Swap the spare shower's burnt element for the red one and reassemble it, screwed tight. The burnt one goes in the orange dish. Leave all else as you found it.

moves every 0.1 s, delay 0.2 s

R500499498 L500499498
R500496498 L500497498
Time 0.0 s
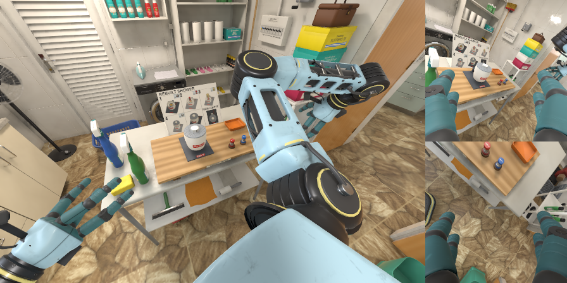C543 R589583369482590540540470587112t519434631i519566631m481566631r481434631e523529340 L440571291532507594586456474112t519566631i519434631m481434631r481566631e428612177 E453543

R500489498e500491500 L500490498e499491501
R500481499e500482500 L500481498e500482501
R500475499e500475500 L500475498e500475500
R500476498e500475500 L500476498e501474499
R500483498e500482500 L500483498e501481499
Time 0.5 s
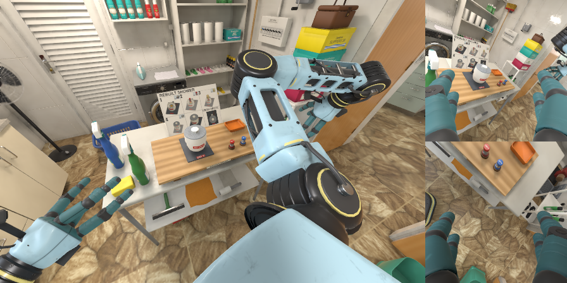C543 R589582369482590540540470587112t519434631i519566631m481566631r481434631e523530340 L440570291532507594586456474112t519566631i519434631m481434631r481566631e428613178 E453543

R500491498
hold
L500499499
hold
hold
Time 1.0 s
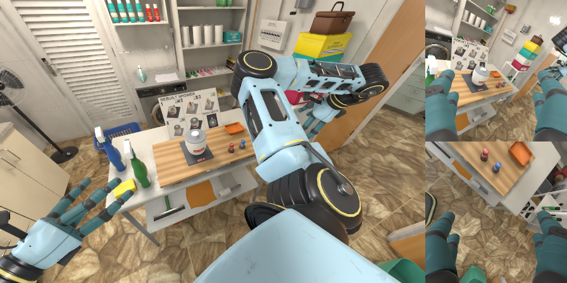C543 R589583369482590540540470587112t519434631i519566631m481566631r481434631e523529340 L440571291532507594586456474112t519566631i519434631m481434631r481566631e428612177 E453543

hold
B502498498
B506491491
B512480481
B519469471
B524460462
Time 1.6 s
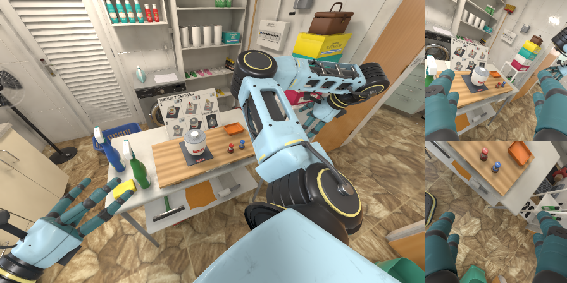C543 R589583369482590540540470586112t519434631i519566631m481566631r481434631e524529342 L440571291532507594586456474112t519566631i519434631m481434631r481566631e428612180 E453543

B528453455
B531447450
B533444446
B534443445
B533444446
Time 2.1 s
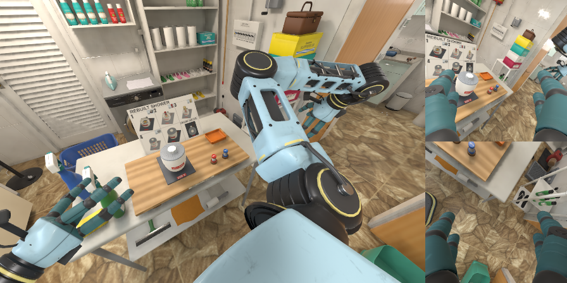C543 R589583369483590540540470587112t519434631i519566631m481566631r481434631e523529340 L440571291532507594586456474112t519566631i519434631m481434631r481566631e428612177 E453543

B532446449
B529451454
B525459461
B519468469
B514478478
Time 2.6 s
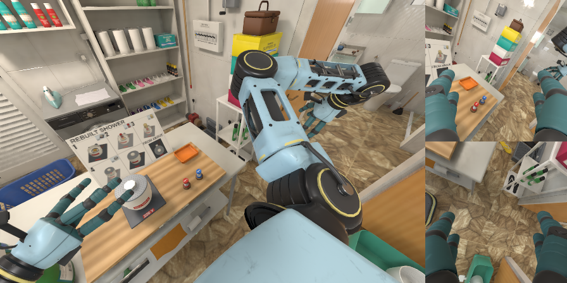C543 R589583369482590539540470587112t519434631i519566631m481566631r481434631e523529339 L440571291532507594586456474112t519566631i519434631m481434631r481566631e428612176 E453543

B507489489
hold
hold
hold
hold
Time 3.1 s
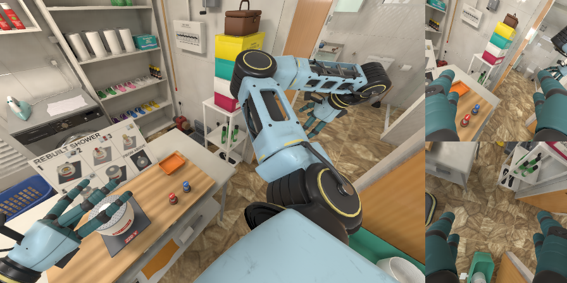C543 R588583368482590540540470587112t519434631i519566631m481566631r481434631e522529339 L440571290532507594586456474112t519566631i519434631m481434631r481566631e428612175 E453543

hold
L501500501
hold
hold
hold
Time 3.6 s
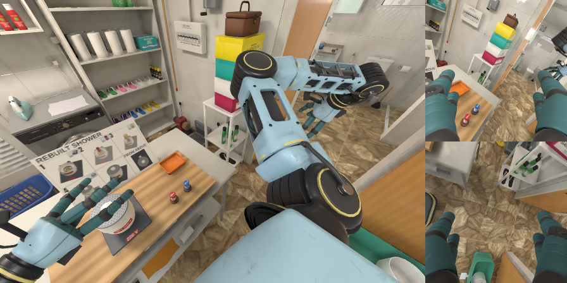C543 R588583369482590539540470587112t519434631i519566631m481566631r481434631e523529340 L440571291532507594586456474112t519566631i519434631m481434631r481566631e428612177 E453543

hold
hold
hold
E510503
E534509
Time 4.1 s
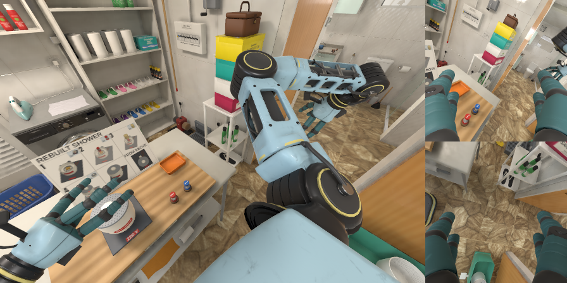C543 R589583369482590540540470587112t519434631i519566631m481566631r481434631e523529340 L440571291532507594586456474112t519566631i519434631m481434631r481566631e428612178 E453543

E567518
E600526
E622532
E630534
E620532
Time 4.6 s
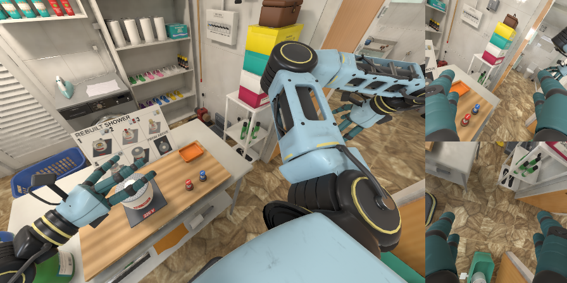C547 R617582347491590543558470576112t519434631i519566631m481566631r481434631e546528334 L455570304552507585578456456112t519566631i519434631m481434631r481566631e418611195 E466547

E595526
E559516
hold
hold
hold
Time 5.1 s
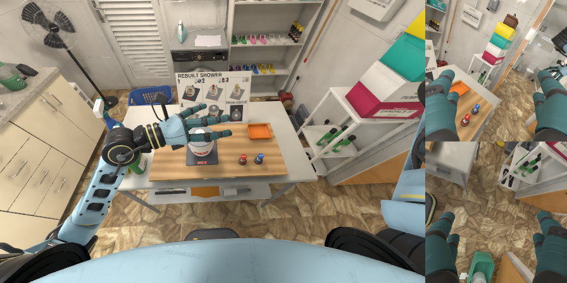C555 R660579271515590541589470534112t519434631i519566631m481566631r481434631e593525297 L499567319589507545543456421112t519566631i519434631m481434631r481566631e411608246 E497555

hold
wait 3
R499499498499499500500
R498498495497498499500
R498498492494496497500
R497497487490493496500e498512506
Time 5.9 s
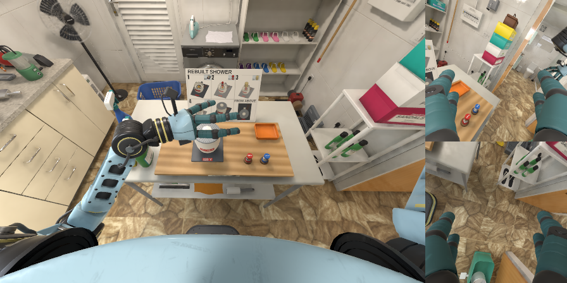C556 R662579261517590539591470529112t519434631i519566631m481566631r481434631e597525291 L505567319592507539538456419112t519566631i519434631m481434631r481566631e412608252 E501556

R496495483486490495500e498519508
R495493480482487495500e497524510
R495490477478484494500e497528510
R494487475474481494500e495533511
R492484474470479494500e494538510
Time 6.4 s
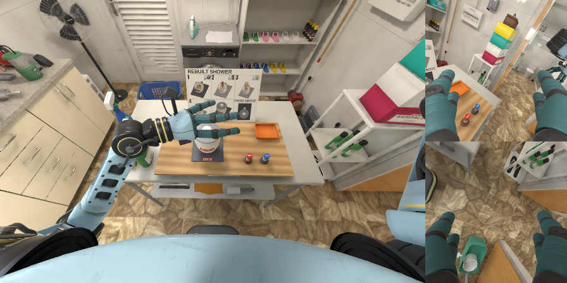C556 R662577255519595524584471546112t519434631i519566631m481566631r481434631e596530293 L505567319592507539538456419112t519566631i519434631m481434631r481566631e412608252 E501556

R491480475466476496500e494545509
R490476477463473498500e495550505
R488472480460471501500e492554503
R486470484457469504500e492558498
R484468490453468507500e491562492
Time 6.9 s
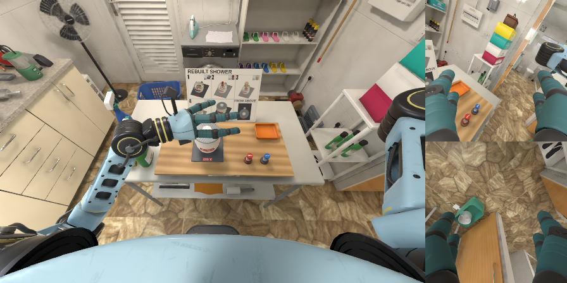C556 R659569244525596486559497580112t519434631i519566631m481566631r481434631e594546297 L505567319592507539538456419112t519566631i519434631m481434631r481566631e413608252 E501556

R482468496451467511500e491566485
R481468505448468514500e490567478
R483468515446469514500e490567469
R490469530445470508500e489566461
R501469555447465495500e488564453
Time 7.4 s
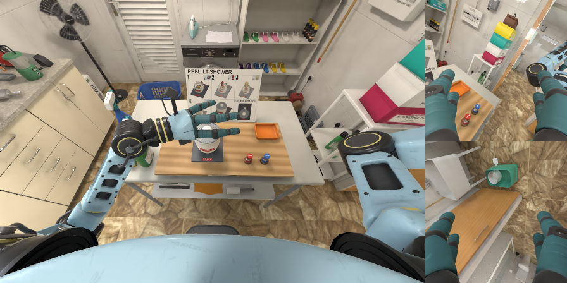C556 R652555240534571438514561578112t519434631i519566631m481566631r481434631e590573293 L505567319592507539538456419112t519566631i519434631m481434631r481566631e413608252 E501556

R510473592454454478500e486560446
R508487640466436464500e484555438
R483520687485415463500e481549430
R435568714502398477500e480542422
R373615706513388501500e481533415
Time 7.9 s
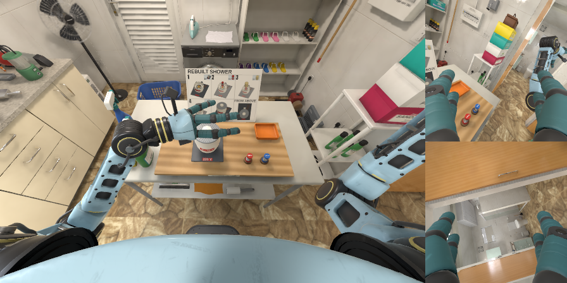C556 R655543277585507448505597522112t519434631i519566631m481566631r481434631e585600273 L505567319592507539538456419112t519566631i519434631m481434631r481566631e413608252 E501556

R330629663512391516500e489521415
R330598604507405513500e502507428
R363543557505424493500e518496448
R402495530508441469500e530489469
R427469517511452450500e538485485
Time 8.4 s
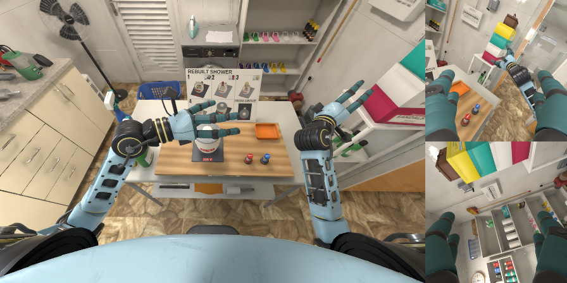C556 R600582352562500579472594522112t519434631i519566631m481566631r481434631e579613241 L505567319592507539538456419112t519566631i519434631m481434631r481566631e413608252 E501556

R437464508513459439500e540482494
R440473499512463434500e538480499
R443490492511466433500e534480501
R449508486509468434500e530481503
R458525482506470437500e527482504
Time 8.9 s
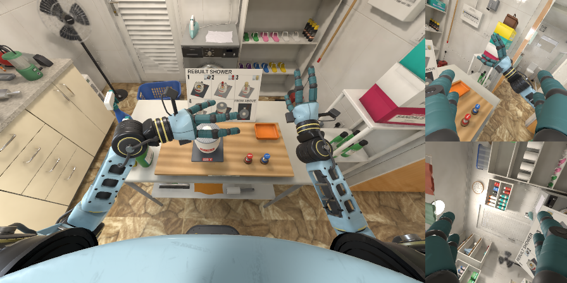C556 R567572358487470594531589533112t519434631i519566631m481566631r481434631e592607234 L505567319592507539538456419112t519566631i519434631m481434631r481566631e413608252 E501556

R470538480502472441500e524482504
R482545479499474446500e522482505
R494548478497476451500e521482505
R503546478495479456500e519483506
R511543478494481461500e517484505
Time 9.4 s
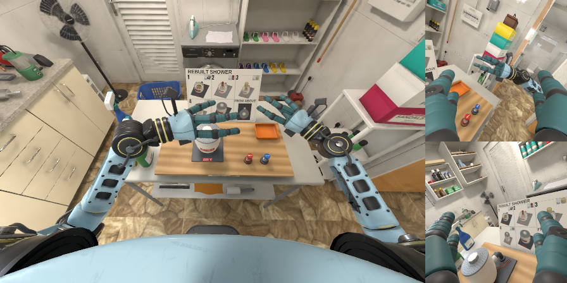C556 R551586350435501576570537561112t519434631i519566631m481566631r481434631e603600235 L505567319592507539538456419112t519566631i519434631m481434631r481566631e413608252 E501556

R516537480494484466500e515485505
R518531482494487471500e512487505
R518524486494490476500e510489505
R515518489495492482500e508492505
R511512492496495488500e506494504
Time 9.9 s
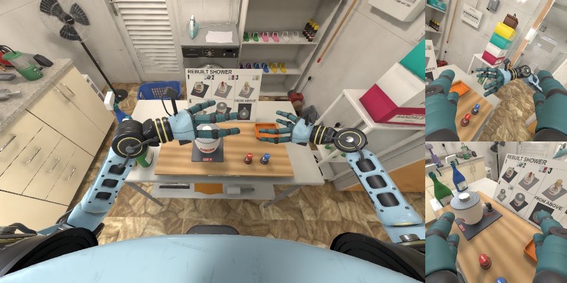C556 R555604341429542557564506576112t519434631i519566631m481566631r481434631e610594236 L505567319592507539538456419112t519566631i519434631m481434631r481566631e413608252 E501556

R506506495498497493500e503496503
hold
hold
hold
hold
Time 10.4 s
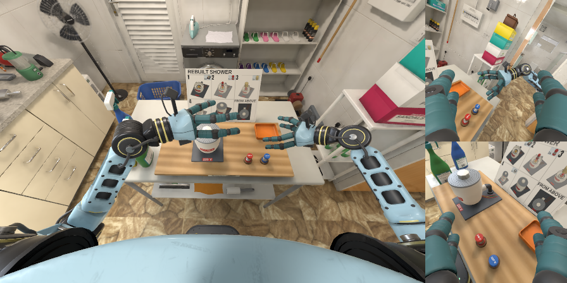C556 R559609338433554550560500580112t519434631i519566631m481566631r481434631e612591237 L505567319592507539538456419112t519566631i519434631m481434631r481566631e413608252 E501556

hold
R499499498
R499498497
hold
hold
R499499499
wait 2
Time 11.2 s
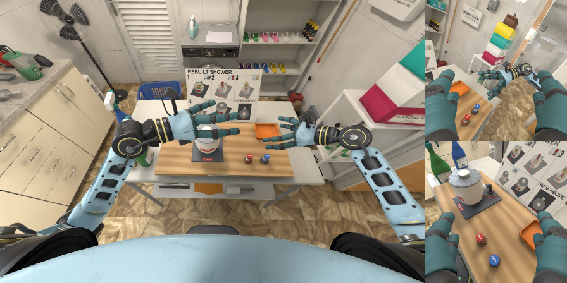C556 R559609338433554550560500580112t519434631i519566631m481566631r481434631e612591236 L505567319592507539538456419112t519566631i519434631m481434631r481566631e413608252 E501556

Rt500511500i500489500m500489500r500511500 L501502500501501502500t500499500i500501500m500501500r500499500
Rt500512500i500488500m500488500r500512500 L504506501501502504500t500498500i500502500m500502500r500498500
R499500499t500511500i500489500m500489500r500511500 L508512504502505507500t500495502i500508503m500508503r500492503
Rt500511499i500490499m500490499r500510499 L513518506504507511500t500496500i500505500m500505500r500495500
Rt500511500i500489500m500489500r500511500 L518526509506510516500t500494502i500509503m500509503r500491503
Rt500511500i500489500m500489500r500511500 L521532510507513520500t500486503i500522504m500522504r500478504
Rt500504500i500494500m500494500r500506500 L522536511508515523500t500498499i500501499m500501499r500499499
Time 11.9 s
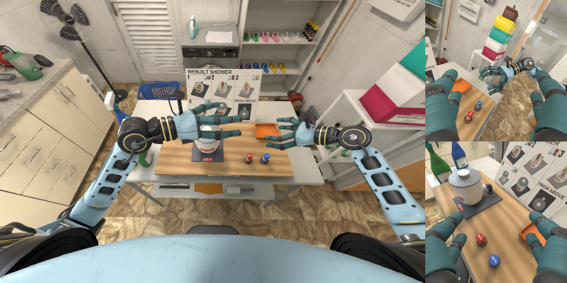C556 R559609338433554550560500580089t519448631i519553631m481553631r481447631e612591236 L508571321593513535537461416107t519562632i519439632m481439632r481561632e413607256 E501556

Rt500513499i500479499m500479499r500521499 L520537511508516525500
Rt500503500i500495500m500495500r500504500 L517538511509517527500t500504497i500492496m500492496r500508496
Rt500514498i500480497m500480497r500520497 L513537511509518528500t500498499i500503498m500503498r500497498e517481540
Rt500495500i500507500m500507500r500494500 L508535512509519528500t500496500i500502499m500502499r500498499
Rr500493500 L503533513509519528500t500490500i500508499m500508499r500492499
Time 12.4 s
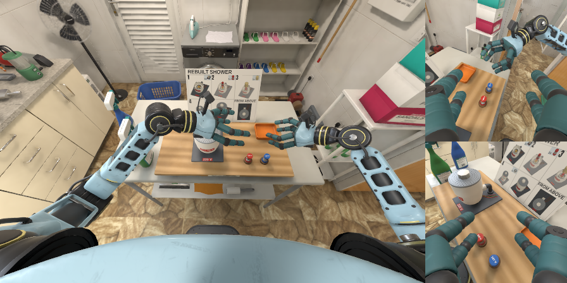C556 R559609338433554550560500580058t519462631i519537631m481537631r481463631e612591236 L516585325591537520529480407096t519557632i519445633m481445633r481555633e415601273 E501556

L497530514509519528500t500495500i500503500m500503500r500496500
R499499499 L491527516509518529500t500491500i500504500m500504500r500496500
Ri500502500m500502500 L484521518508517529500t500496500i500505500m500505500r500495500
L479516521508517530500t500496500i500510500m500510500r500491500
L472509523507516530500t500496500i500504500m500504500r500496500
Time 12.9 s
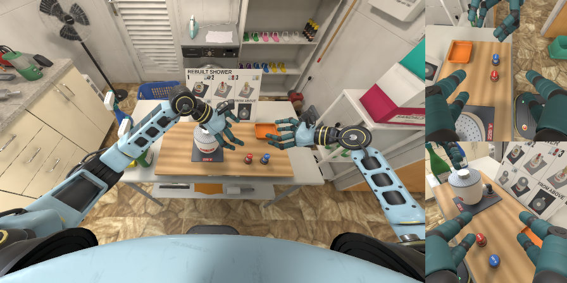C556 R559609338433554550560500580064t519459631i519540631m481540631r481461631e612591236 L518601330571570504505500400083t519549631i519450631m481450631r481550631e422591288 E501556

L468505525506516530500t500496500i500504500m500504500r500496500
L463501527505514530500t500496500i500504500m500504500r500496500
L461499527504512529500t500495500
L463498524503510525500i500504500m500504500r500495500
L467498520503508521500t500495500i500505500m500505500r500495500
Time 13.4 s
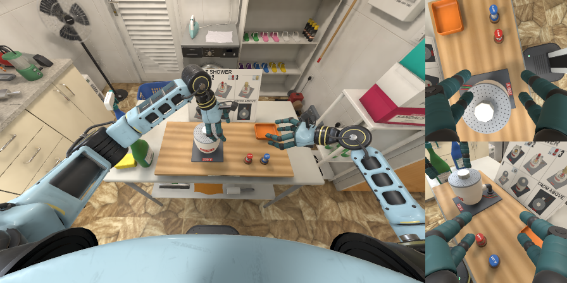C556 R559609338433554550560500580066t519459631i519541631m481541631r481459631e612591236 L506608341531595498476506403068t519542631i519458631m481458631r481543631e429576299 E501556

L475498514502505515500t500495500r500495500
L482499509501503510500i500505500m500505500r500495500e503486505
L490499504t500494499i500509499m500509499r500491499e501490503
Lt500499500i500502500m500502500r500498500
L498499500501500501500
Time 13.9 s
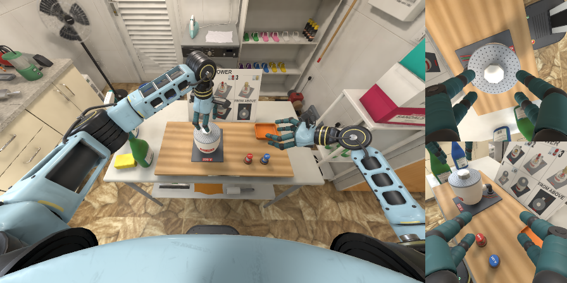C556 R559609338433554550560500580066t519459631i519541631m481541631r481459631e612591236 L492607350502600499464500407055t519535631i519464631m481464631r481536631e432567303 E501556

Li500498500m500498500
Lt500501500
L499500498t500499500i500502500m500502500r500498500
L500505499i500501500m500501500r500499500
L500511499500501500500t500496500i500504500m500504500r500496500
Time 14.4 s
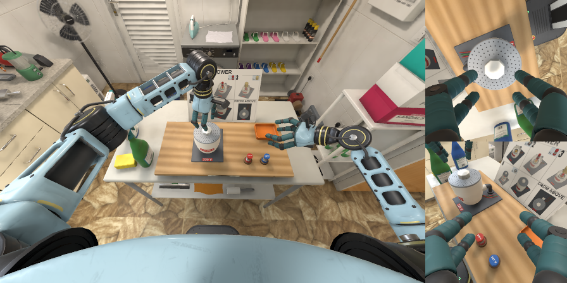C556 R559609338433554550560500580066t519459631i519541631m481541631r481459631e612591236 L491607351500600500464500407051t519533631i519466631m481466631r481533631e432565304 E501556

L502520500500502500500t500493499i500510499m500510499r500490499
L502527500t500496500i500504500m500504500r500496500
L502529500500502500500t500493499i500510498m500510498r500490498
L501526500t500501500i500499500m500499500r500502500
L500519500
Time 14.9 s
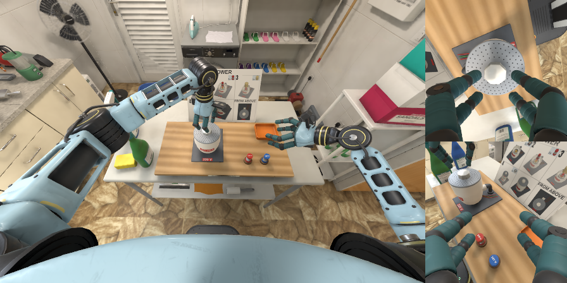C556 R559609338433554550560500580066t519459631i519541631m481541631r481459631e612591236 L492613351499600500462499407039t519528631i519473631m481473631r481527631e433567303 E501556

L499513499i500496501m500496501
hold
hold
L499500499
Lt500495500i500506500m500506500r500494500
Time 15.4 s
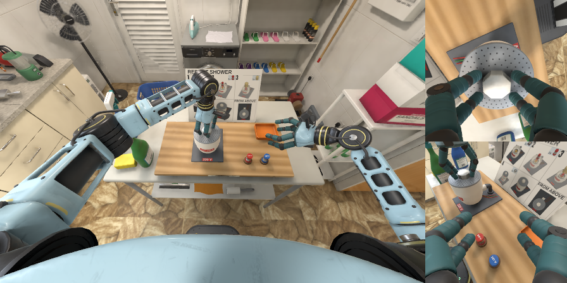C556 R559609338433554550560500580066t519459631i519541631m481541631r481459631e612591236 L493622351500600500461499408040t519528631i519472631m481472631r481528631e433570302 E501556

Lt500489500i500511500m500511500r500488500
Lt500491500i500508500m500508500r500492500
Lt500493498i500512497m500512497r500489497
Lt500486494i500522490m500522490r500478490
Lt500478489i500535481m500534481r500466481
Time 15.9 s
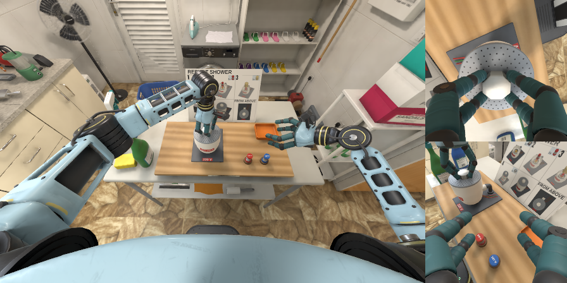C556 R559609338433554550560500580066t519459631i519541631m481541631r481459631e612591236 L493622351500600500461500408026t519522631i519479631m481479631r481521631e433570303 E501556

L499499499500498499500t500477489i500535480m500534481r500466481
L499498499500488499500t499481492i500530484m500529485r500470484
L499498499500476500500t499483493i500529485m500527486r500471485
L499498499500459500500t499482492i500530484m500528485r500470484
L499498499500446500500t500479491i500533481m500532482r500467482e504508498
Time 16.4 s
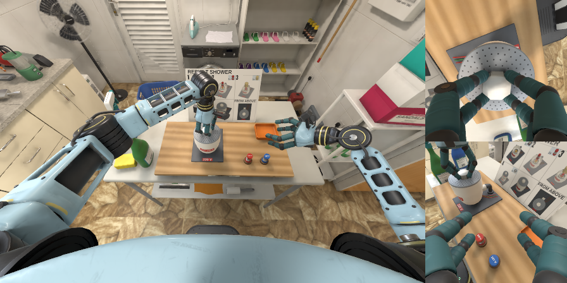C556 R559609338433554550560500580066t519459631i519541631m481541631r481459631e612591236 L493622351500600500468500405020t519519629i519482630m481483630r481518630e433571302 E501556

L499498499501438500500t500477489i500535478m500534479r500465479
L499498499501435500500t499477489i500535479m500534480
L499498499500435500500m500533480
L500498499500435500500
L500498499500435500500e507510495
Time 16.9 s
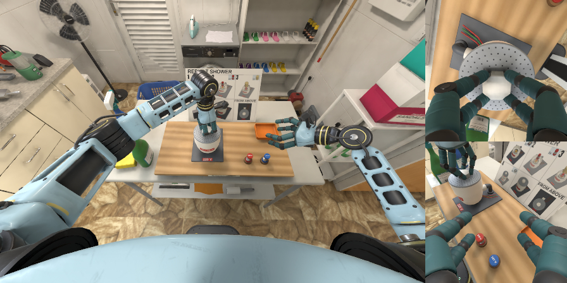C556 R559608338433554550560500580066t519459631i519541631m481541631r481459631e612591236 L492622351500600500546500411020t520519629i519482630m481484630r481518630e434573302 E501556

L500498499501435500500
L500498500501436500500
L499498500501436500500
L499498500500436500500
L499498500500435500500
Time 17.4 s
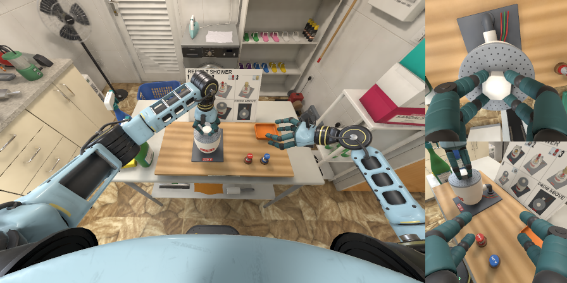C556 R559608338433554550560500580066t519459631i519541631m481541631r481459631e612591236 L493622351500600500599500488020t519519629i519482630m481483630r481518630e436577300 E501556

L499498500500435500500e504503499
L499498500501436500500e501498502
L499498500501436500500
L499498501501436500500e500496502
L499498501500435500500
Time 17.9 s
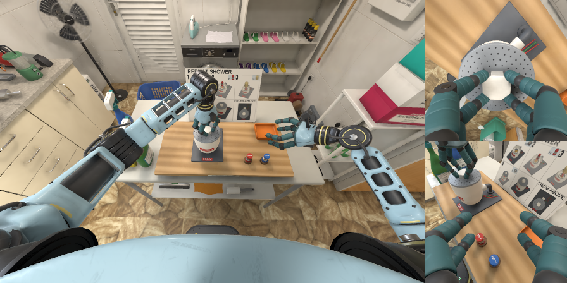C556 R559608338433554550560500580066t519459631i519541631m481541631r481459631e611591236 L492621351500600500574500568020t519518629i519482630m481483630r481518630e438580299 E501556

L499498501500435500500e501497501
L498498500500435500500
L498498500500436500500e500497502
L498498500500436500500
L498498500500436500500e501498501
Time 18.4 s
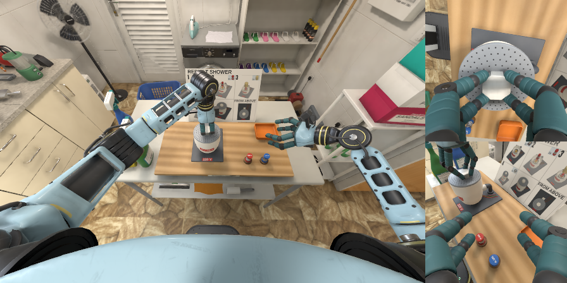C556 R559609338433554550560500580066t519459631i519541631m481541631r481459631e611591236 L493622351500600500477500597020t519518629i519482630m481483630r481518630e438580299 E501556

L498498500500436500500t499478490i501536478m501534480r501465479e501497502
L498498500500436500500
L498498500500435501500e501496502
L498498500500437501500
L498498499500445500500
